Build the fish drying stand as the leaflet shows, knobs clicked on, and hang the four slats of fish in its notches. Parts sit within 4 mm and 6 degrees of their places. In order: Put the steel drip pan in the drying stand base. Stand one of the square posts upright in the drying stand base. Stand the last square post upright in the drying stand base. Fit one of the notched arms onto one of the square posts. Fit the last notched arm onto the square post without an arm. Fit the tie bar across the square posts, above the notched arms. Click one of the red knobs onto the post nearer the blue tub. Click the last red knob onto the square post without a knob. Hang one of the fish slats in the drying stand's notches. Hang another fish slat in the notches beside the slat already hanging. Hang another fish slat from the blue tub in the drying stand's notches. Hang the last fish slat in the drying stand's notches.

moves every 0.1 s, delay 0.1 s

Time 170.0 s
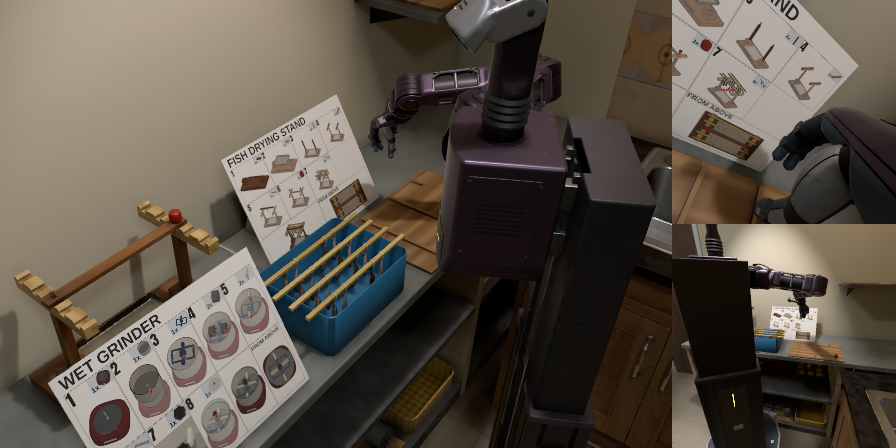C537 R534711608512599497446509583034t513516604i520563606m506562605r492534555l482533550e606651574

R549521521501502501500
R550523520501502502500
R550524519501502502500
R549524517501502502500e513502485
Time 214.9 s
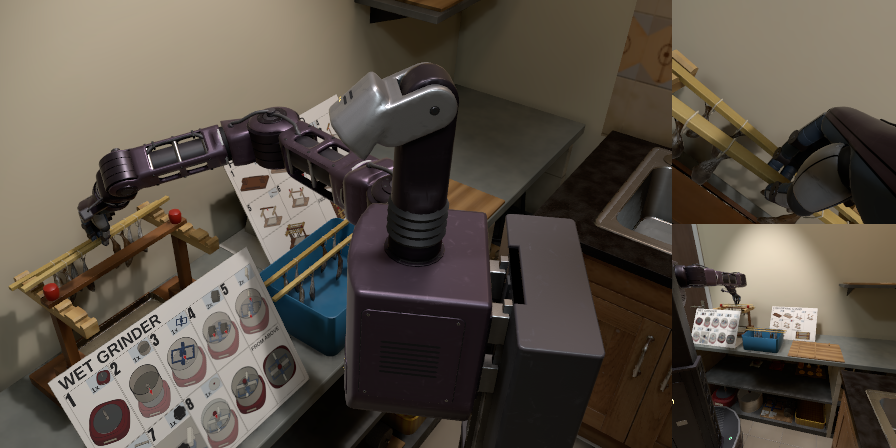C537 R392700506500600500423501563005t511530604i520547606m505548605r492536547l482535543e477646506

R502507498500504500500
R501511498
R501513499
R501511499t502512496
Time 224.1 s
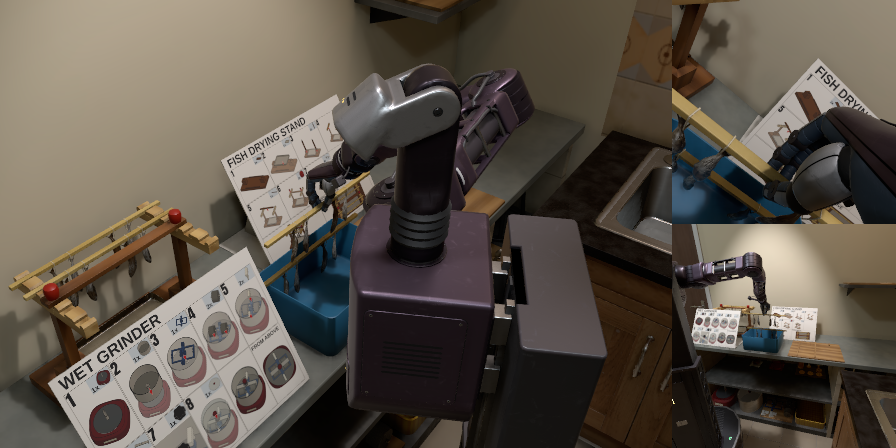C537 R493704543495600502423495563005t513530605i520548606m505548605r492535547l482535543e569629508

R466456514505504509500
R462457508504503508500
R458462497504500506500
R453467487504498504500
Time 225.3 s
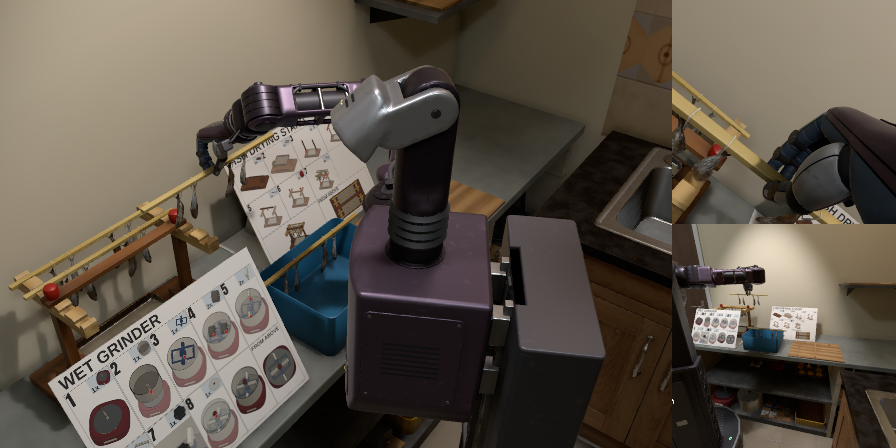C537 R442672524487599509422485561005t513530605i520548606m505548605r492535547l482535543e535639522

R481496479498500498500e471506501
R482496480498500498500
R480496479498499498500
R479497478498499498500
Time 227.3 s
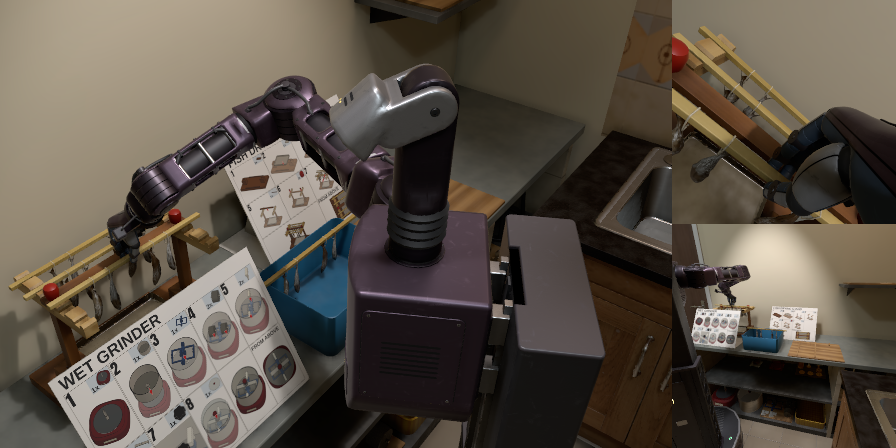C537 R409699494499600500422499563005t513530604i520548606m506549605r492536547l482535543e484634511

hold
R502498498
hold
hold
R501499499
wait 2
R501503499500501500500
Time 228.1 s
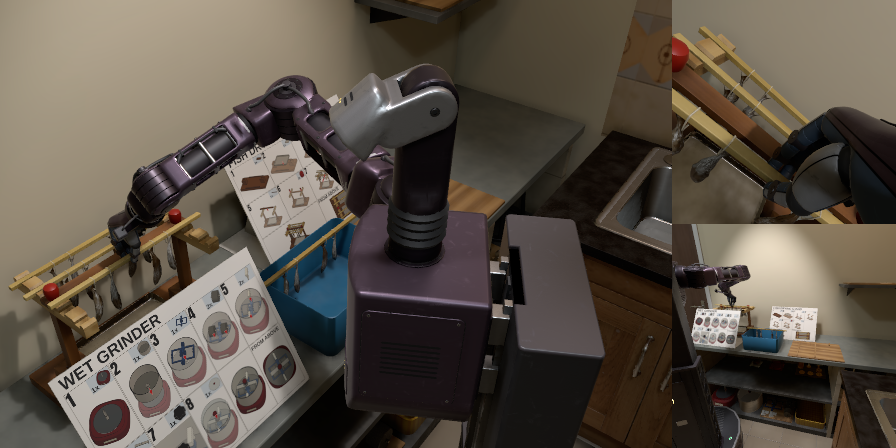C537 R409699494499600500422499563005t513530604i520548606m506549605r492536547l482535543e484634511

R502507500500502500500
R502510499
R501511499
R501511499
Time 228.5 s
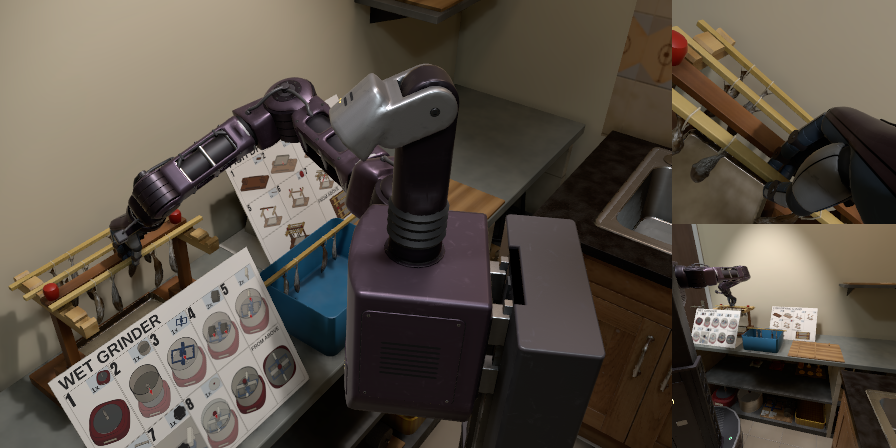C537 R409701494499600500423499564005t513530604i520548606m506549605r492536547l482535543e484635511

R501510499
R501506498
hold
hold
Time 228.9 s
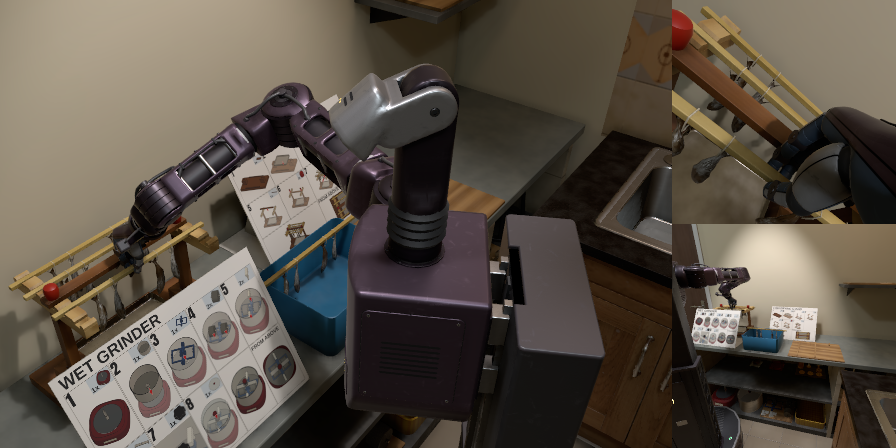C537 R409705494499600500423500564005t513530604i520548606m506549605r492536547l482535543e483637511

hold
Rt501507498i499496499m499497499
Rt500499500i500499500m500499500
Rt500498500i500502500m500502500
Rt500496500i500504500m500504500
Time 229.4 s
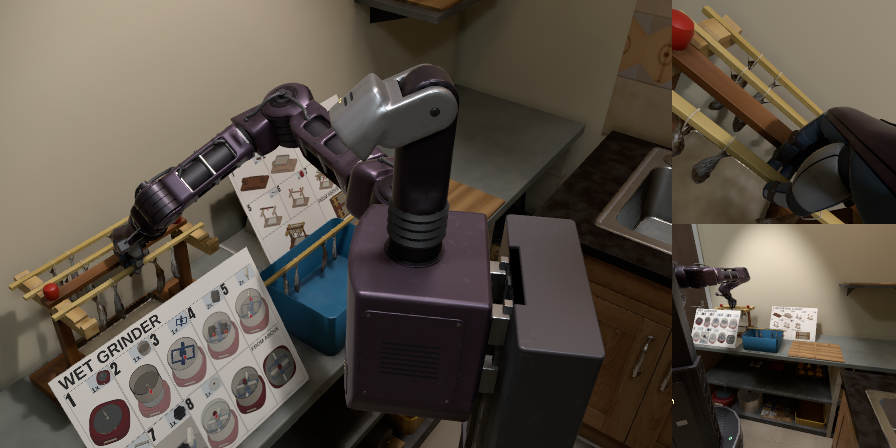C537 R409705494499600500423499564008t513528605i520548606m506549606r492536547l482535543e483637511

Rt500496500i500507500m500506500r500500501l500500501
Ri500505500m500504500r500497503l501498502
Rr500499504l500498504
Ri500500499r500499503l500499503
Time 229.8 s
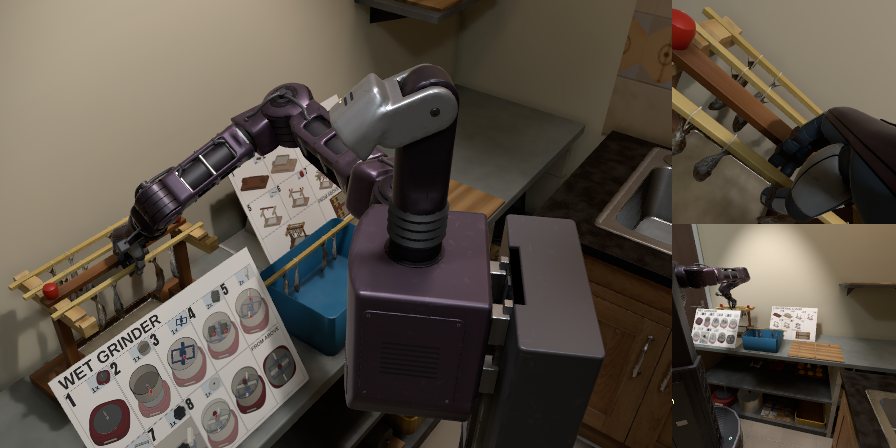C537 R409705494499600500423499564017t512525605i520554606m506554605r492535548l482534544e483637511

R501493500r500501504
R503480501r500499504l500500501
R514473508501500499500r500499504l500500501
R531476519502501498500r500500502l500500501
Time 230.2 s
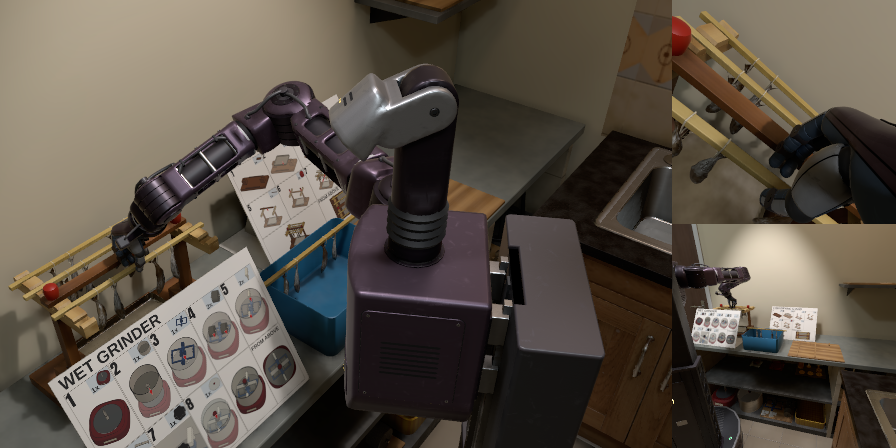C537 R410702494499600500423500564018t512524605i520554605m506554605r492534553l482533547e484636512

R544484527r500500501l500500501
R550489531502500499500l501500502
R551494532
R550498532501500500500
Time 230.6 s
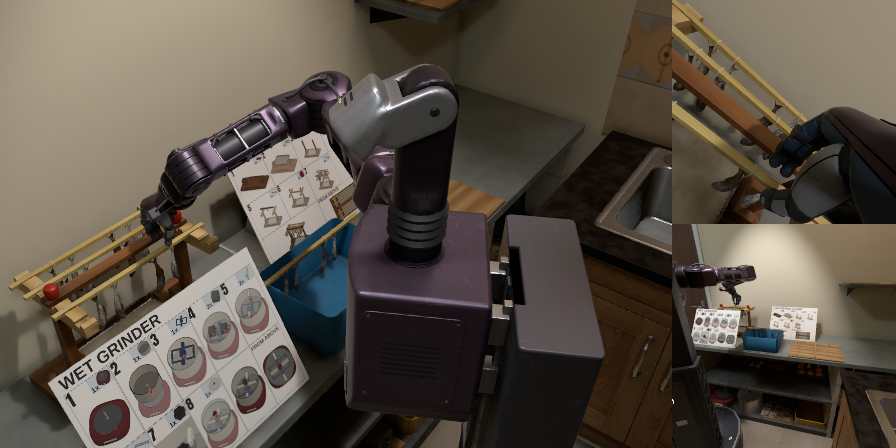C537 R428694506501600503424499565018t512524605i520554605m506555606r492534555l482533549e508637521

R548504533499501501500l500500501
R547510534498501503500
R546515535498500504500
R546517535498500504500e562524489
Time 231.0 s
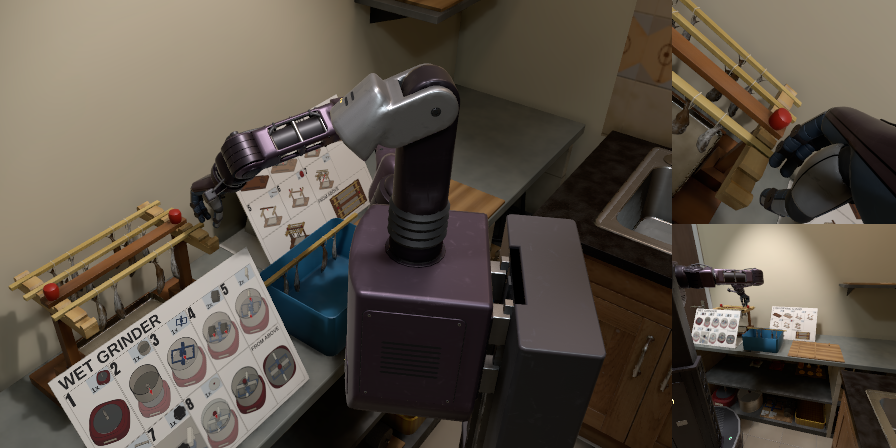C537 R447697520498600501424498565018t512524605i520554605m506555606r492534555l482533550e534644522

R546520534498500503500e556521486
R544523530498500502500e548516484
R544527530e543512483
R543528527500499500500
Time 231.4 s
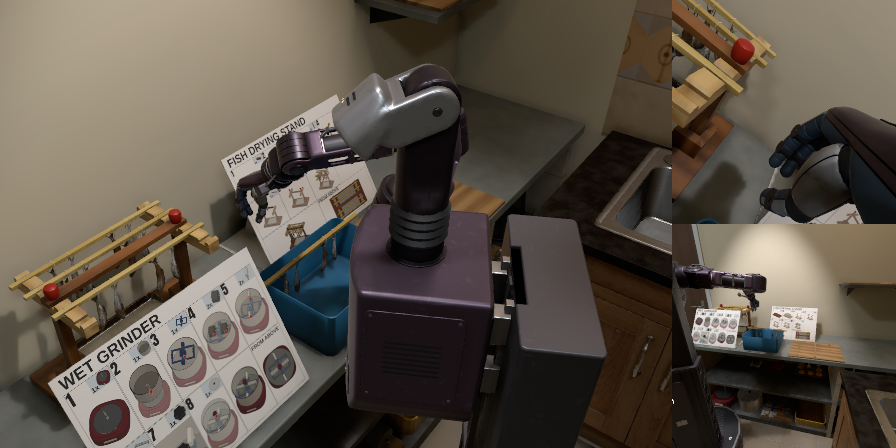C537 R463704532494600498424497565018t512524605i520554605m506555606r492534555l482533550e550650518

R542532525501498498500
R541534523502498496500
R535532519502498496500
R528527514501498496500
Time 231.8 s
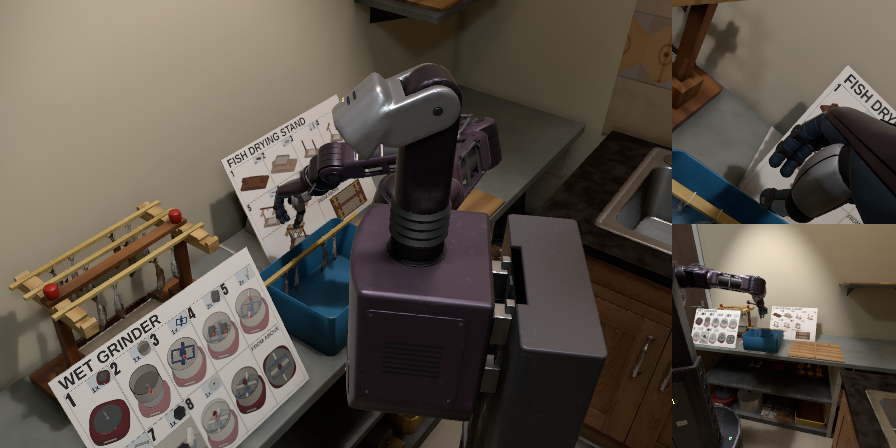C537 R481717543496600499422498563018t512524605i520554605m506555606r492534555l482533550e562652512

R518518508501499497500e503501498
R508508503e501503499
hold
hold
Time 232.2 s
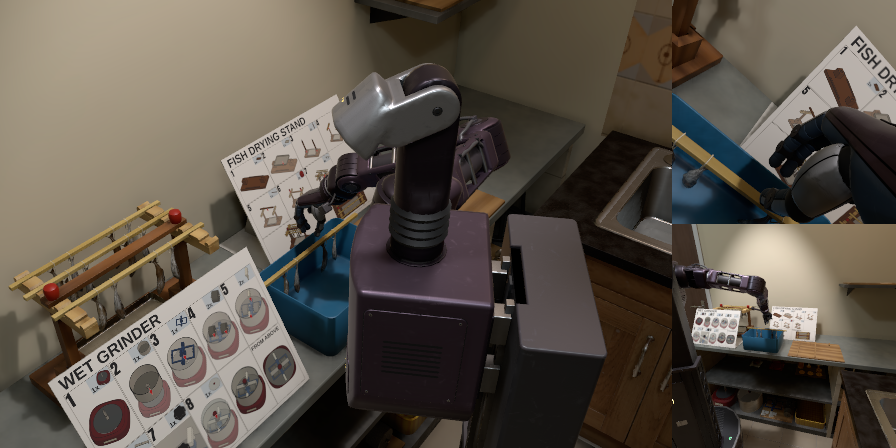C537 R489725548500600500421500562018t512524605i520554605m506555606r492534555l482533550e564652511

hold
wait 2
R497500499
hold
hold
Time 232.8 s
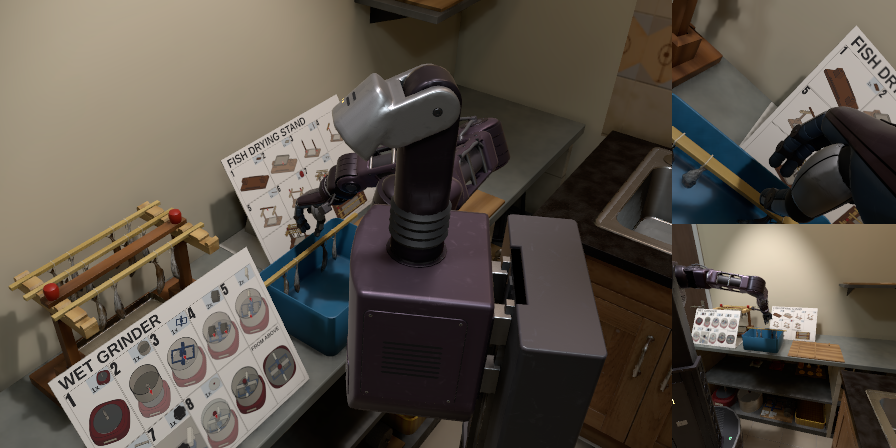C537 R489725548500600500421500562018t512524605i520554605m506555606r492534555l482533550e564652511

hold
R499508499
R499517499
R498521499
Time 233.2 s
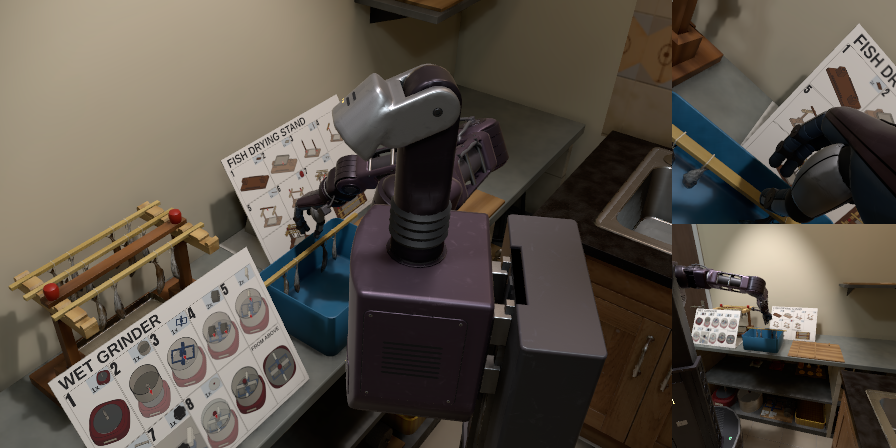C537 R489728548500600500421500562018t512524605i520554605m506555606r492534555l482533550e562653512

R498521499500499500500
R499521499
R500518499
R500511499
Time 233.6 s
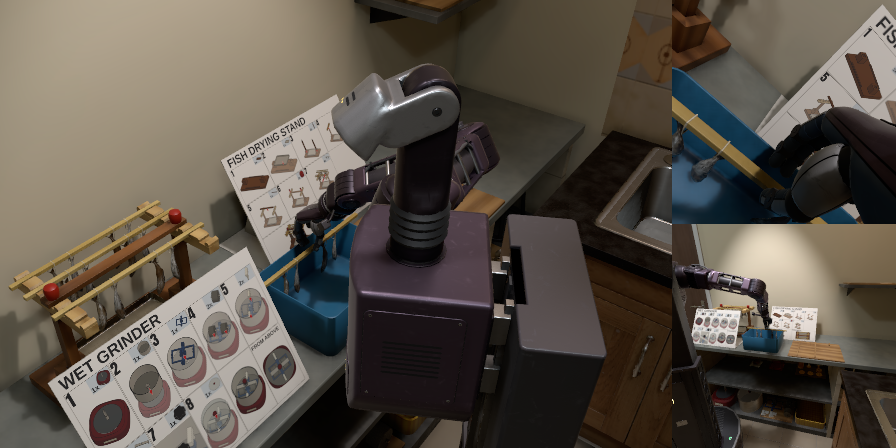C537 R488737548500600500421500561018t512524605i520554605m506555606r492534555l482533550e559656513

hold
hold
Rt500506500i500496501m500494500
hold
Rt500506500i500494500m500494500
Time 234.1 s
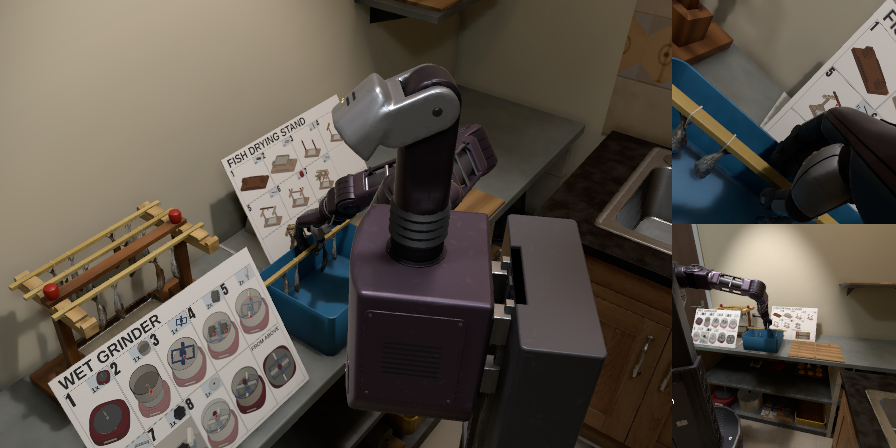C537 R488738548500600500421500561016t512525605i520554605m506553606r492534555l482533550e559657513

Rt500506500i500493500m500494500
Rt500501499i500493499m500499499
Rt500505498i499497498m499497498
Rt501511497i498497498m499496498r500500499l500500499
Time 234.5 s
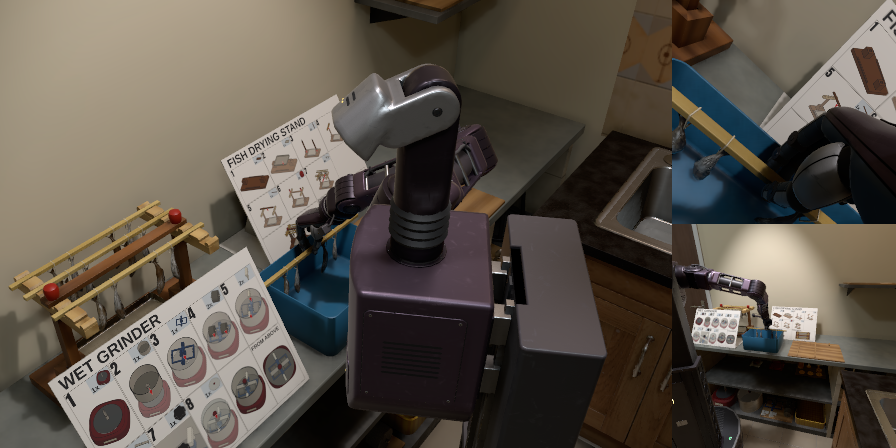C537 R488738548500600500421500561007t512528606i521548607m506548606r492534555l482533550e559657513

Rt502516495i498496498m499495498r500500497l500500498
R499498499i499495498m500494497l501500498
R499490498t502513495i499494498m500493497r500500498l501500498
R499479498r500500498l501500498e507491498
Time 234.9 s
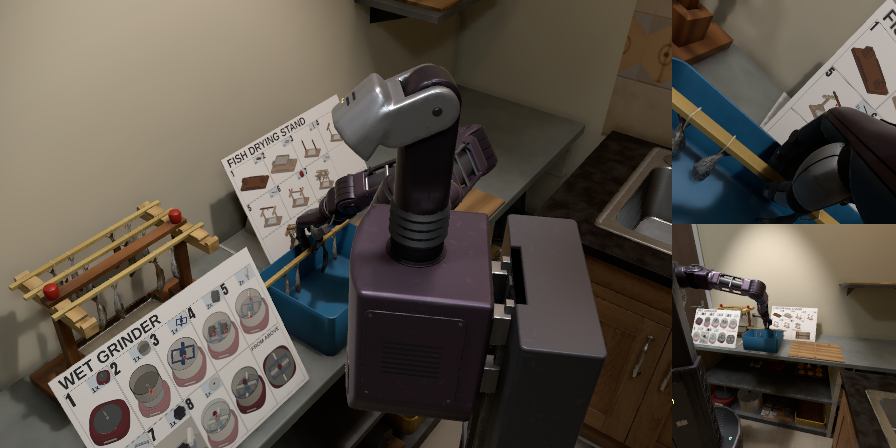C537 R488738548500600500421500561006t512530605i520548606m505548606r492534553l482533548e559657513

R499467499r500500498l500500498e510487497
R499458499e512484496
R499453499r500500498l500500498e513483495
R499454498e511486495
